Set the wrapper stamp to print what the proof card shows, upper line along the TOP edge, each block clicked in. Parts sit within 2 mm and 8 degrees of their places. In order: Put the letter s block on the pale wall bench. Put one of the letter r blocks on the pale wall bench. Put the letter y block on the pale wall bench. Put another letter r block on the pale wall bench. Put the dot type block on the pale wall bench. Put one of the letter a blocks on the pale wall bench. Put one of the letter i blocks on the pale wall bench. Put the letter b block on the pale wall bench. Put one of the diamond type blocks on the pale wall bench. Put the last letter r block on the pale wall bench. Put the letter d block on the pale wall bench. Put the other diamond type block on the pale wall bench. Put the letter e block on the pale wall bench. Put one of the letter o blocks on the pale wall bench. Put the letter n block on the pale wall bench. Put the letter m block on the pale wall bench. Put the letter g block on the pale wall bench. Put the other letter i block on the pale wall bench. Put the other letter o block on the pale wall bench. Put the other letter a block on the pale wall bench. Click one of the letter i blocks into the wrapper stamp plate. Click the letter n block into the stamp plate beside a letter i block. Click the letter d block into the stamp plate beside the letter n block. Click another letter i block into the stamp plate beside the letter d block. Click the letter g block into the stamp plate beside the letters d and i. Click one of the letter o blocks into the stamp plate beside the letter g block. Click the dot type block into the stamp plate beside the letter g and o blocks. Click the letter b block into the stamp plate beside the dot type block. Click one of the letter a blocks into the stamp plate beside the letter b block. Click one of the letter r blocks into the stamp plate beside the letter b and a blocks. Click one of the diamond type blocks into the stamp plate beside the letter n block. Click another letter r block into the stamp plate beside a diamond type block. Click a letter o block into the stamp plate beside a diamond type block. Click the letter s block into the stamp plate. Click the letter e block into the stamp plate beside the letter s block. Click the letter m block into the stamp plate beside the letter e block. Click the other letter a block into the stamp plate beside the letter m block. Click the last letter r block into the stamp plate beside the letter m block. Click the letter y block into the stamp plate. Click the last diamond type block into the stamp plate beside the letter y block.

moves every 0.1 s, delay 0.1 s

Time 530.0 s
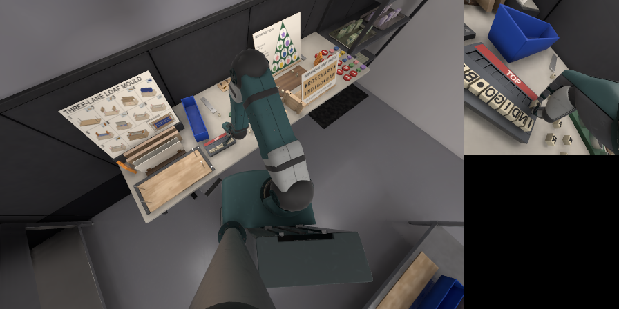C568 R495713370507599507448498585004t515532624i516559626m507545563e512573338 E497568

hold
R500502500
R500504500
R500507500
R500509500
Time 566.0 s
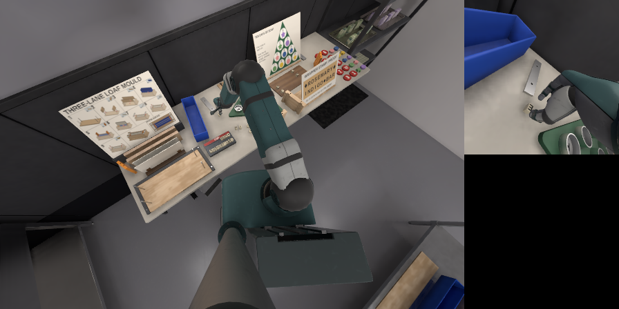C568 R478710412502600500459500591015t515525625i515568626m507543574e512584342 E497568

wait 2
R500506500i500499500
R500513500
R500515500
R500512500
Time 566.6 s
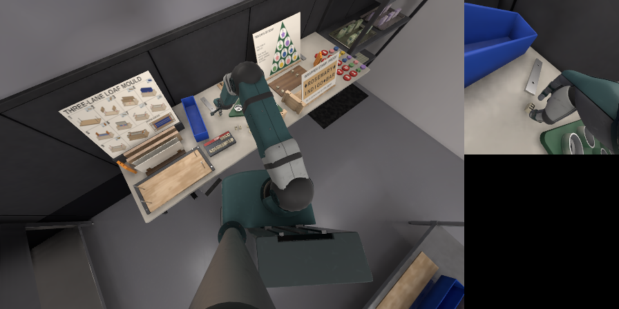C568 R478714412502600500459500591015t515526625i515568626m507543574e511587343 E497568

R500509500
R500506500
R501504500
hold
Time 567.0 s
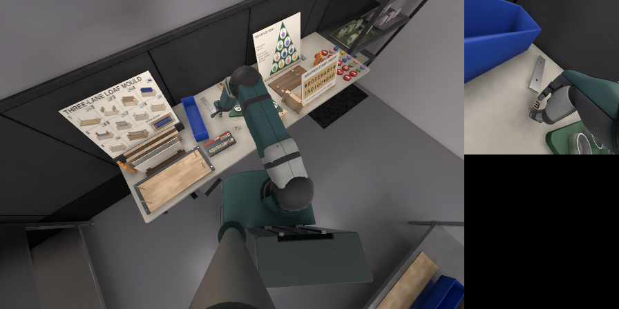C568 R478717412501600500459500591015t515526625i515568626m507543574e511590344 E497568

hold
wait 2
Rt500506500i500494500
hold
Rt500506500i500493500
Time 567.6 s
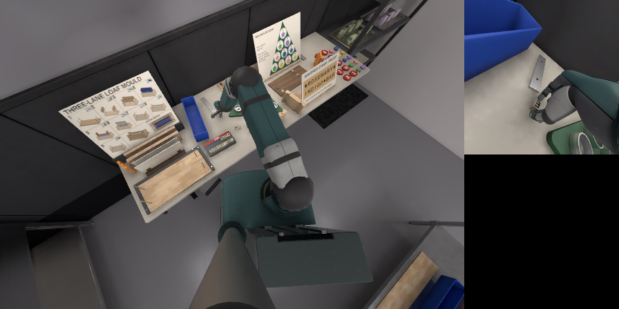C568 R478718412502600500459500591009t515529625i515564626m507543574e511590344 E497568

Rt500506500i501493500
Rt500503500i501495500
Rt501512496i502488496m500500498
Rt502524490i504477489m500500497
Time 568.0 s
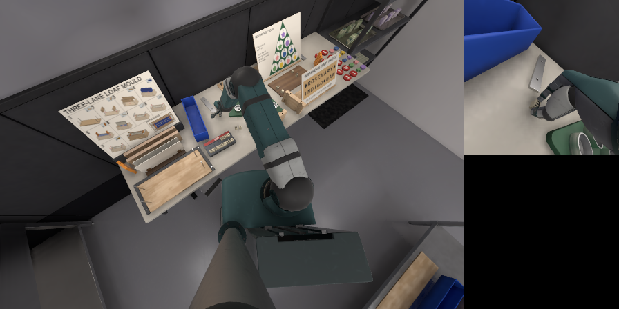C568 R478718412502600501459500591005t515532625i516560626m507543574e511590344 E497568

Rt504532485i506469484m500500497
R500494500m500500497
R500483500t504532486m500500497
R500473494i506469485m500500497
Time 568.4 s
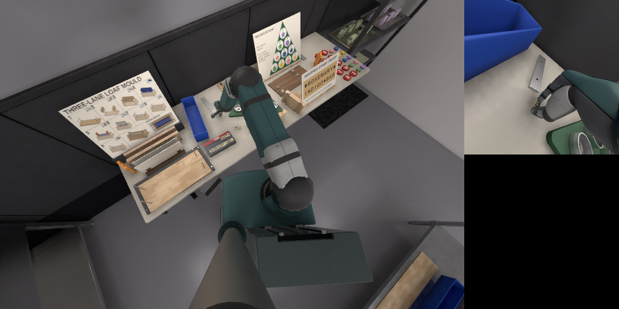C568 R478716412502600500459500591003t515533624i516560625m507543571e511587343 E497568

R500467484m500500497
R501471471500499501500
R502480457500498500500t504531486m500500497
R502488449499497500500
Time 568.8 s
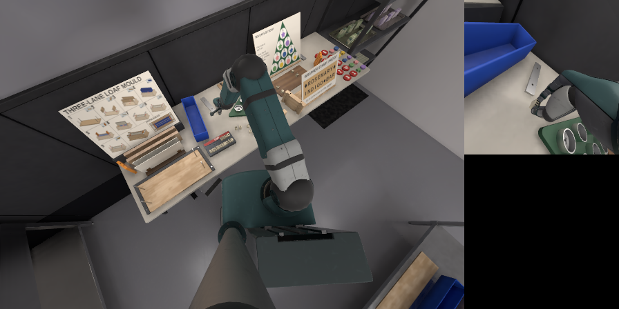C568 R479703400501600501457499590003t515533624i516559626m507543567e512573337 E497568

R502492446499497500500m500500497
R502494446499496500500
R501496447499496500500
R501499451499496500500m500501498
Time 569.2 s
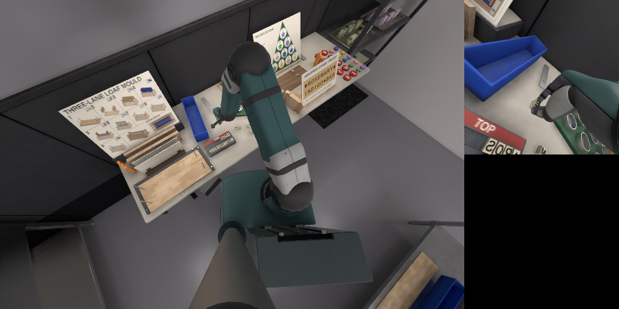C568 R480700379500600501453500588003t515533624i516560626m507544565e510563330 E497568

R501502459499496500500
R500507470
R499512481499498500500
R499513489
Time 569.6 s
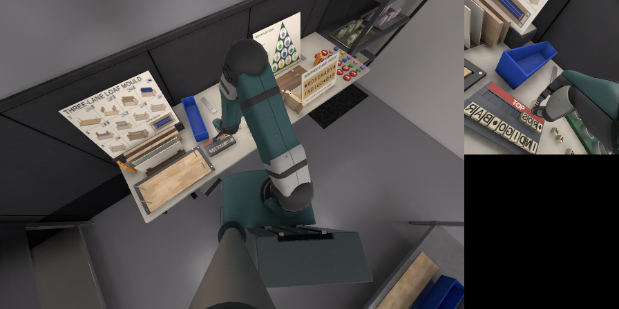C568 R481702364500600500449500586004t515533624i516560626m507545563e507563328 E497568

R499512495
R500510498
R500508500
R500505500
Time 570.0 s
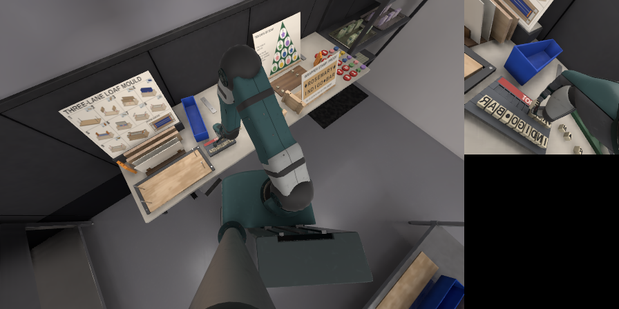C568 R481707362500600499448501585004t515533624i516560626m507545563e505567330 E497568

hold
hold
hold
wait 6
R501503500501501502500
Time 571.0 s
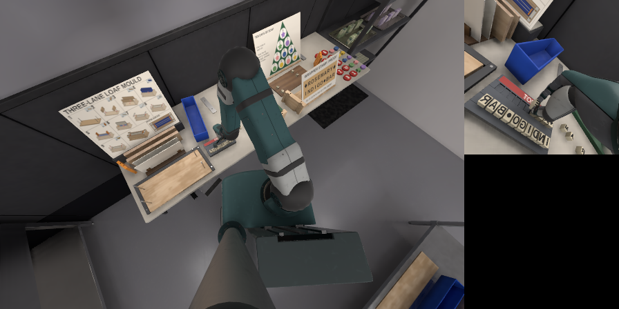C568 R481707362499600500448500586004t515533624i516560626m507545563e505567330 E497568

R501506499502502503500
R501508499
R501509500
R501508500
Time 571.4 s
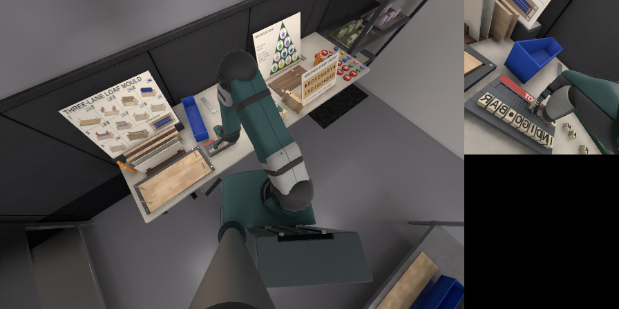C568 R481711361497600501450498586004t515533624i516560626m507545563e504571332 E497568

R500506500
R500505501
R500504500
hold
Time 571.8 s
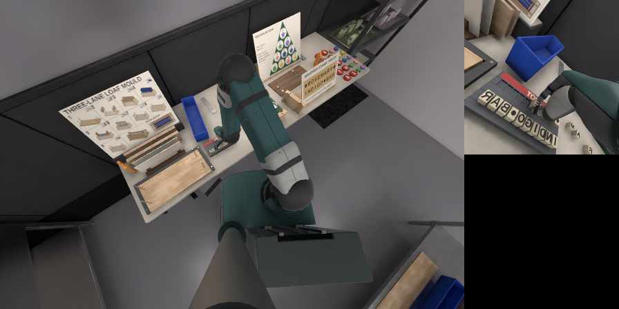C568 R481713361497600501450498586004t515533624i516560626m507545563e504573333 E497568

hold
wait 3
R500501500
R500502500
R500504500
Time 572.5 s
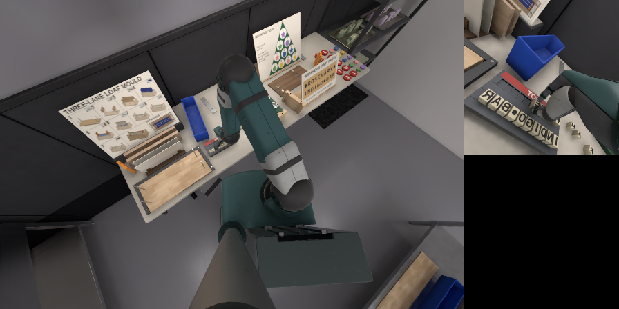C568 R481713361497600501450498586004t515533624i516560626m507545563e503574333 E497568

R500506500
R500507500
R500509500500500500500
R500509500
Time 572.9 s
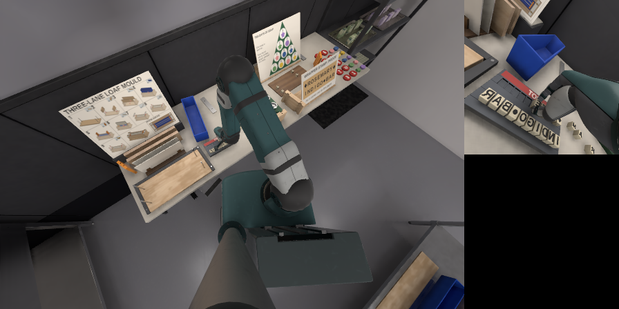C568 R481714362497600502450497586003t515534624i516559626m507545563e503575334 E497568

R500509500
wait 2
R500506500
R500502500
R500500500
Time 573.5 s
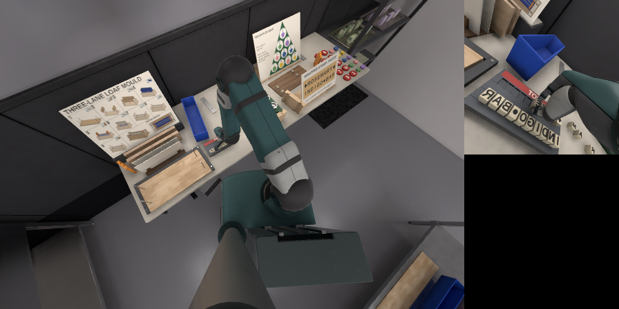C568 R481714362497600502450497586003t515533624i516560626m507545563e503574334 E497568

R500499500
R500499500
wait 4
Rt502516495i503483494
Rt500501500i500499500
Rt500498500i500502500
Rt500496500i499504500
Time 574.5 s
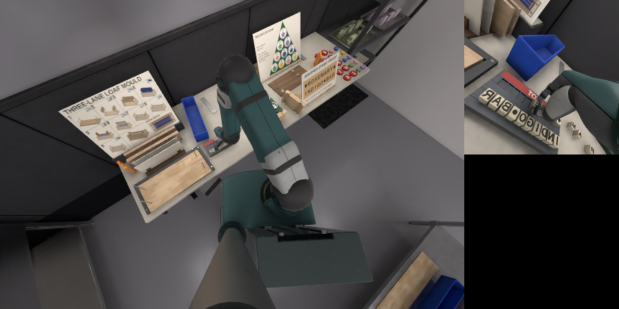C568 R481714362497600502450497586006t515532625i516561626m507545563e503574333 E497568

Rt500493499i499508499m500500502
Rt500493499i499508499m500497504
Rt500496500i500505500m500499507
Ri500501500m499500506
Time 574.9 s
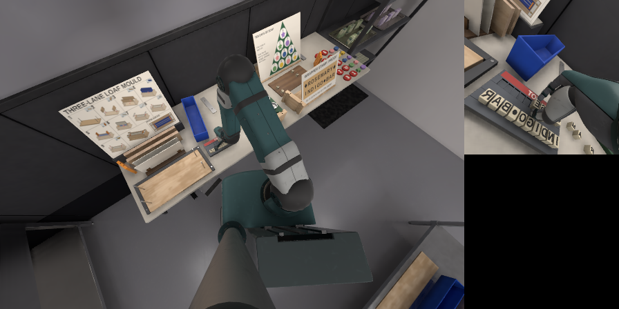C568 R481714361497600501450497586015t515526624i515569625m507543566e503574333 E497568

R500494499m499501506
R500484499m500501505
R505476505500502500500m500500502
R515474514500505500500t500501500m500500502
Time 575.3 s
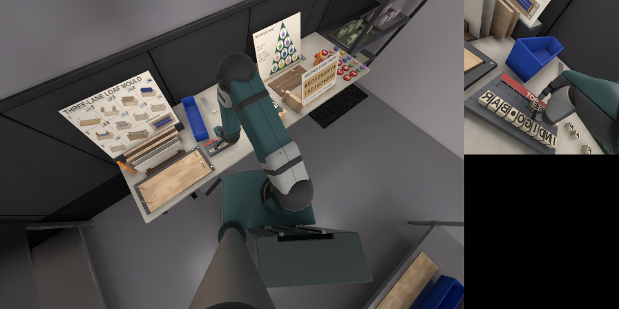C568 R482707362497600501451497587016t515525624i515569625m506544573e506568331 E497568

R526480524499508499500
R535492533499511499500
R538501536499512499500
R537505533499511499500
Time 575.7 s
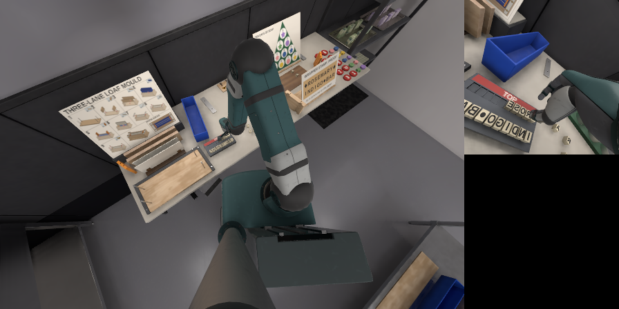C568 R495703375498600500464499593015t515526624i515569625m506543574e516564334 E497568

R532506528500509499500
R525508521500506499500
R517509514500504499500
R511510509500503500500
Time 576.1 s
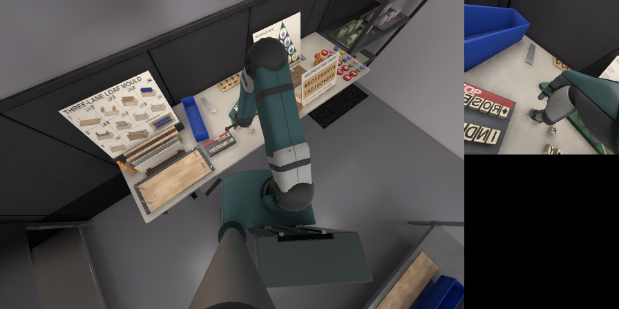C568 R504706384499600500473500596015t515526624i515569625m506543574e522568338 E497568

R507510505
R504509503
R502506502
hold
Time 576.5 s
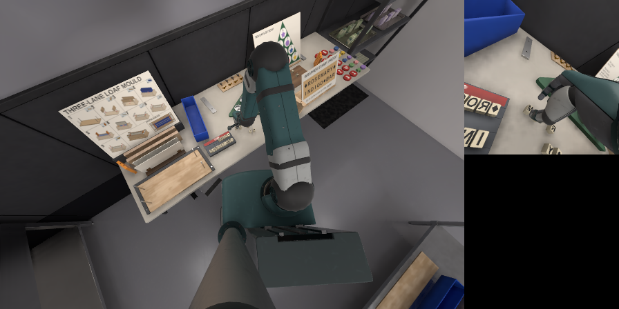C568 R507710386499600500475500597015t515526624i515569625m506543574e523571341 E497568

R501500500500500500500
hold
R500500499
hold
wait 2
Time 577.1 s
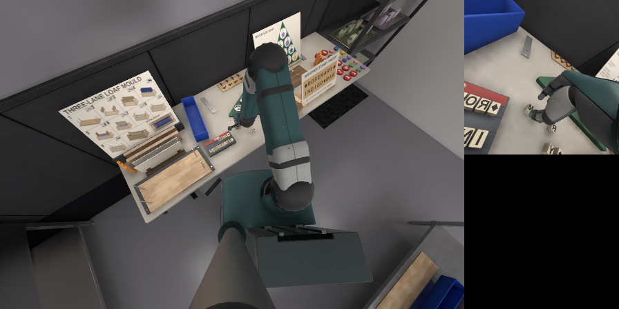C568 R507710386499600500475500597015t515526624i515569625m506543574e523571341 E497568

R500507500t500502500i500498500
R499514500t501507499i501493499m500500498
R499515499t500503500i500497500m500501500
R500511500t500498500i500501500m500500501
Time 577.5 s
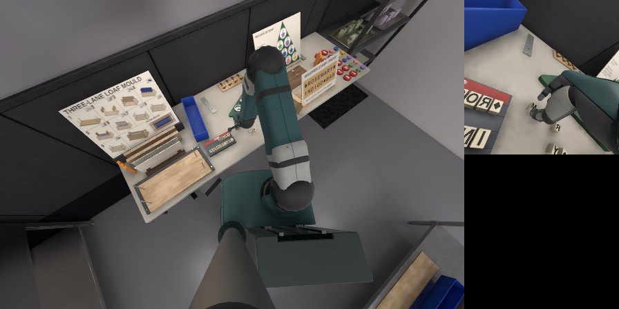C568 R507715386499600499475500597009t516530624i516564625m506543573e523575343 E497568

R501509500
R500507500i499502500
hold
hold
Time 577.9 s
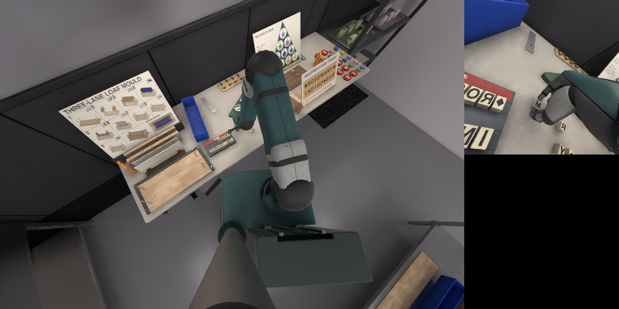C568 R507718386499600500475500597014t515526624i515567625m506543575e522578344 E497568

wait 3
Rt500505500i500496500
hold
Ri500496500
Rt500504500i501495500
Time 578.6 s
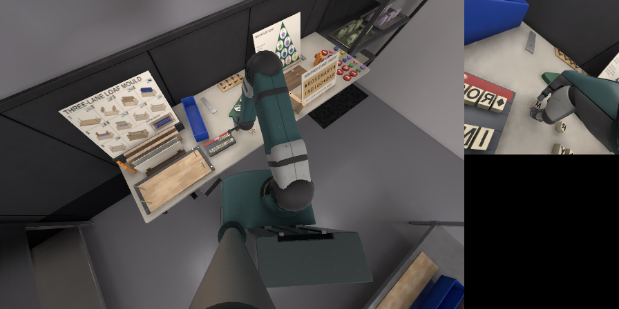C568 R507717386499600500475500597009t515530624i515564625m506543575e522578344 E497568

Rt500503500
Rt500503500i501495500
Rt500505498i500494498m500500499
Rt501517494i502483493m500500497
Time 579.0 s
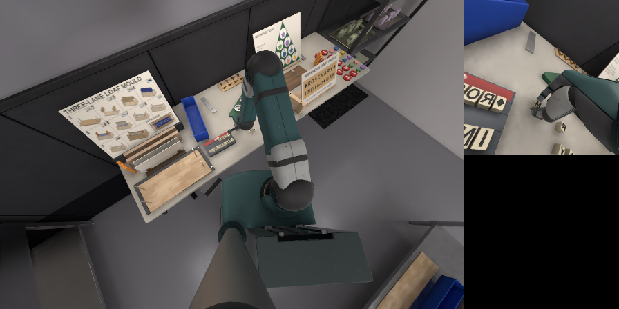C568 R507717386499600500475500597006t515531624i516561626m506543575e522578344 E497568

Rt503528488i505473487
Rt504530487i506472486m500500497
R501494500t504530487m500500497
R500484500m500500497
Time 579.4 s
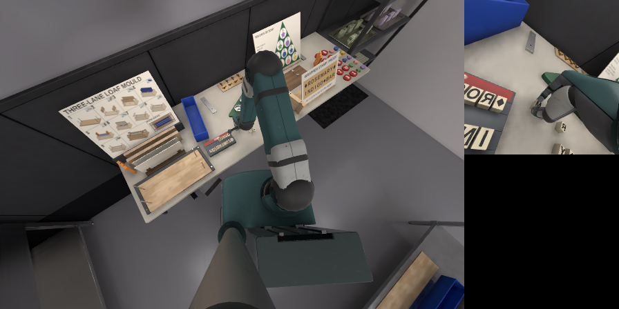C568 R507717386499600500475500597003t515533624i516559625m506543571e523577343 E497568

R496475495500499500500m500500497
R488468488500497500500m500500497
R478471479499494500500
R468482470499490500500m500500497
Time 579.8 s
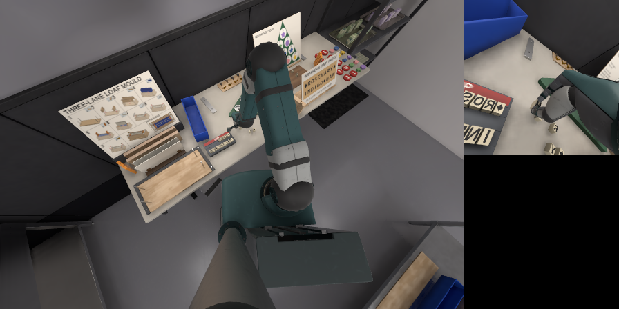C568 R503706382499600500472500596003t515533624i516560625m507544568e520566337 E497568

R462491466500488499500
R460495465500487499500m500500497
R462497468500487500500
R466499473500490500500
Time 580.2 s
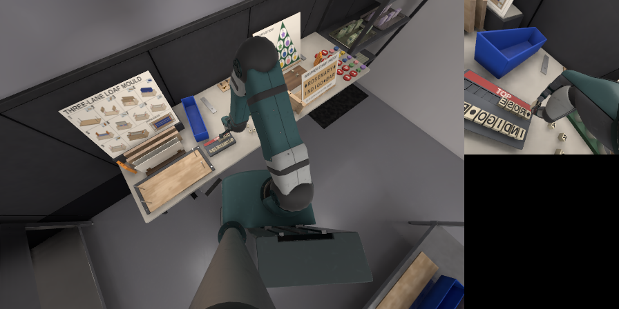C568 R488702368500600500455500589003t515533624i516560625m507544565e510562329 E497568

R473502480499493501500m500501498
R480506486500495501500
R487509491500497501500
R494510495
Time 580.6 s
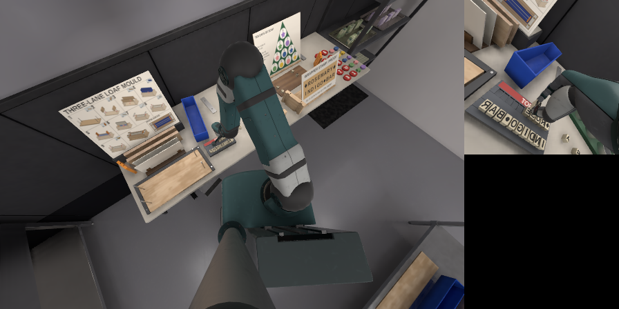C568 R478703360499600500446500584004t515533624i516560625m507545563e504564327 E497568

R497509498
R498508499
R500505499
hold
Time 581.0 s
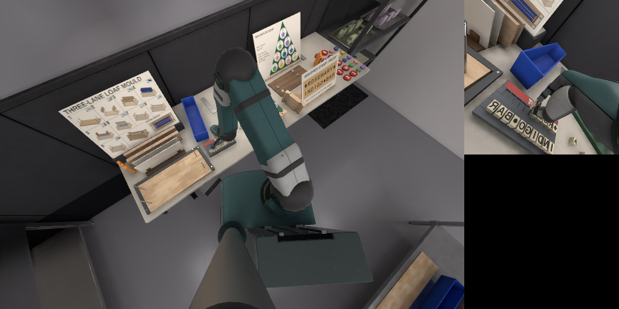C568 R477707359499600499446500584004t515533624i516560625m507545563e503567329 E497568

R500500500
hold
hold
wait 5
R501503499
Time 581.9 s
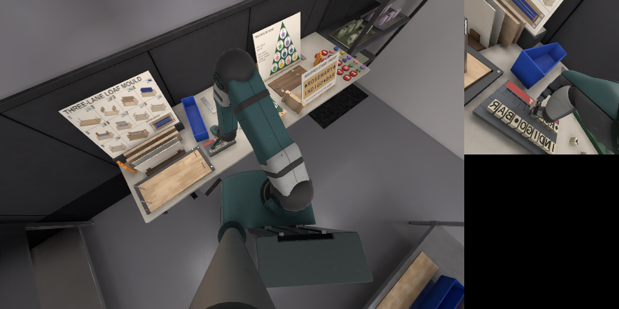C568 R477707359499600499446500584004t515533624i516560625m507545563e503567329 E497568

R502506499501501501500
R501508500
R500509500
R500508500
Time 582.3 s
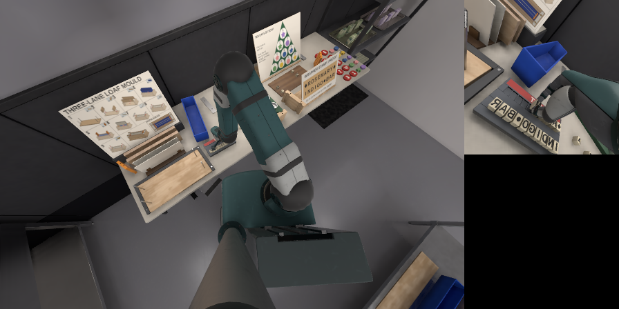C568 R477710359498600500446499584004t515533624i516560625m507545563e502570330 E497568

R500506500
R500505500
R500504500
hold
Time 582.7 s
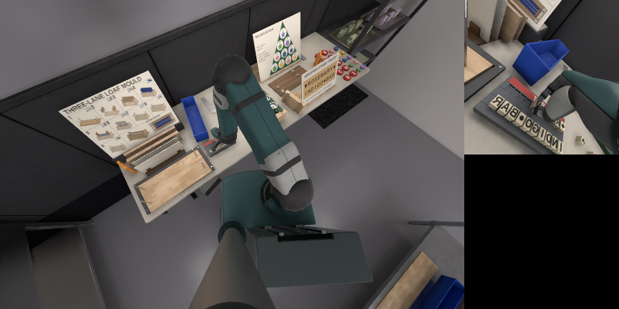C568 R477713359498600500446499584004t515533624i516560625m507545563e501573331 E497568

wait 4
R500501500
R500502500
R500504500
R500506500
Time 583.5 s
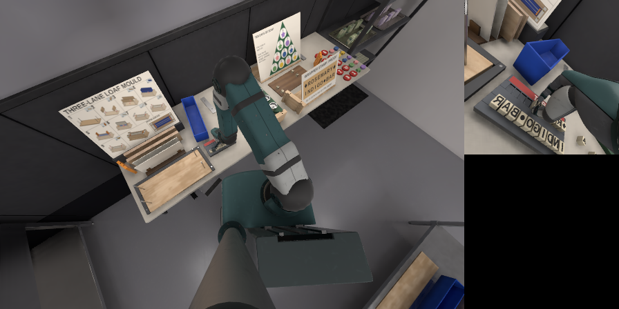C568 R477714359498600500446499584004t515533624i516560625m507545563e501574332 E497568

R500507500
R500509500
R500510500
hold
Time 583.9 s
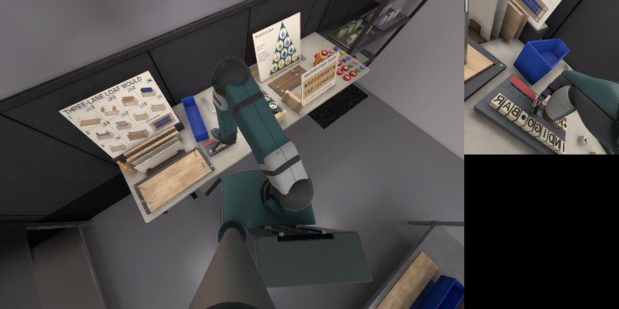C568 R477714360497600501446498584004t515533624i516559624m507545563e500575333 E497568

hold
hold
R501506500
R501502500
R500500500
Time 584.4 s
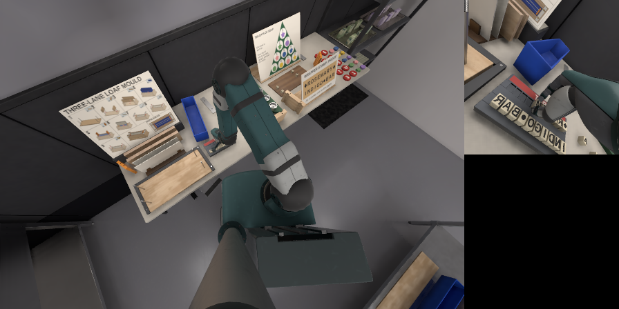C568 R477714359498600500446499584004t516533624i516559624m507545563e501574332 E497568

R500499500
hold
R500499500
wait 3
Rt501515495i502485495
Rt501500500i500499500
Rt500498500i500502500
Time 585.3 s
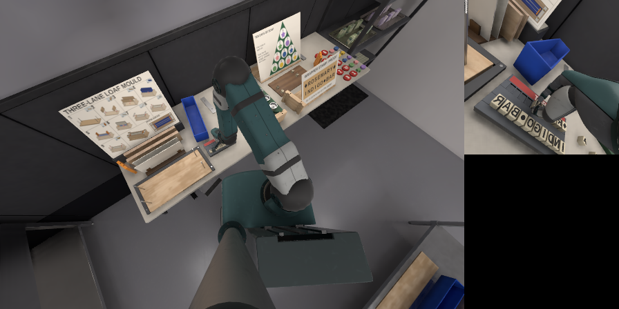C568 R477714359498600500446499584005t515532624i516560625m507545562e501573332 E497568

Rt500496500i500504500
Rt500494500i500506500m500500502
Rt500494500i500507500m500497504
Rt500496500i500504500m500499507
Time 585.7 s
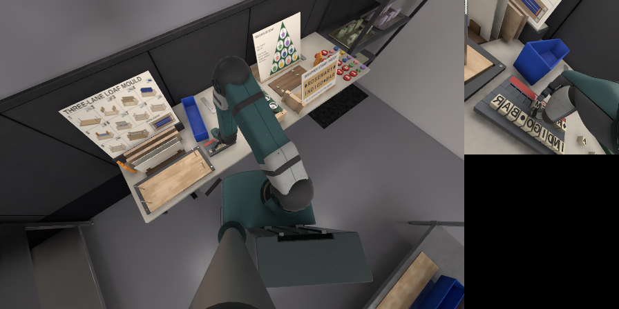C568 R477713359498600500446499584014t515526624i516567625m507543565e501573331 E497568

Rt500499500m500500506
R501494500m500500506
R501484500m500500502
R506475504500502500500m500500502
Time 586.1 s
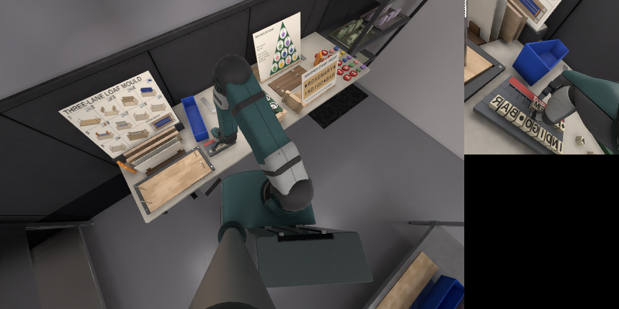C568 R477710359498600500446499584015t515525624i516568625m507543571e502570330 E497568

R515471511500505500500m500500502
R527477520499509500500
R537490528499512500500m499500502
R543499532499514500500
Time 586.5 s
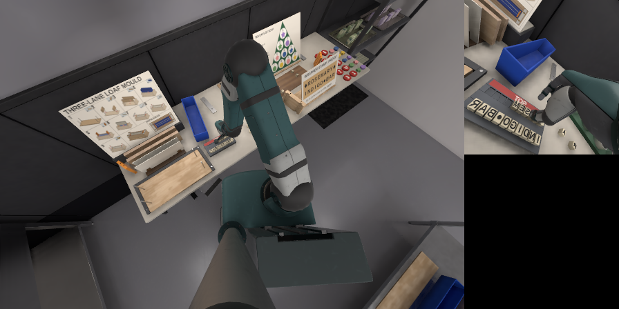C568 R488701367497600500457499590015t515525624i516568625m507543573e511562330 E497568

R545503534500514500500
R544504532500513500500m500501501
R541506529500512500500
R535507525500510500500
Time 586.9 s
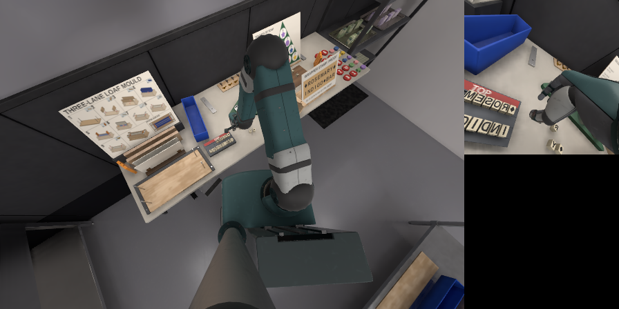C568 R507703382496600499478500597015t515525624i516568625m506544574e523564336 E497568

R526509519500507500500
R518511512500505500500
R512511507
R507510504
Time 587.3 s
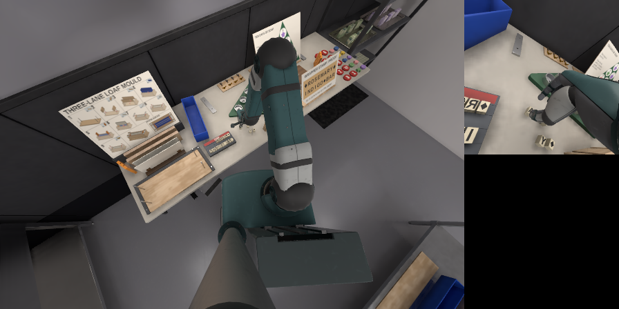C568 R513707387496600499484500599015t515525624i516568625m506544574e528569340 E497568

R503509502
R502506501500501500500
R501503500
hold
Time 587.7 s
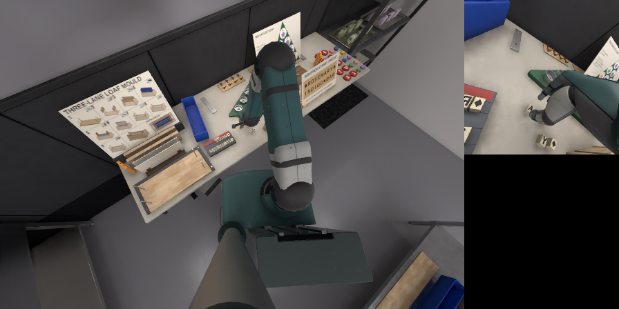C568 R514710387496600499485500599015t515525624i516568625m506544574e528571342 E497568

hold
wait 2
R500507500t500502500i500498500
R500513500t501509498i501492498m500500498
R500514500t500504500i500497500m500500499
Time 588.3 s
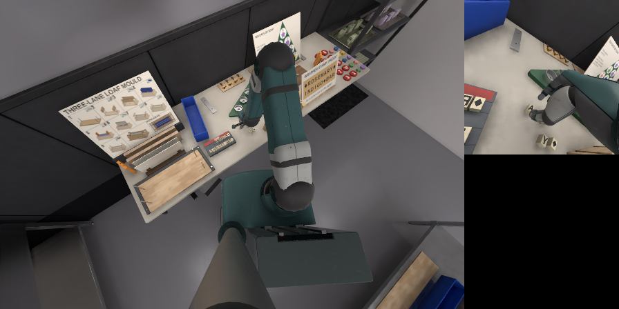C568 R514713387496600499485500599012t516528624i516566625m506544574e528574343 E497568

R500512500t501510498i501491498m500500497
R500509500t499495501i499504501m500500501
R500506500
R500504499t499492502i499507502
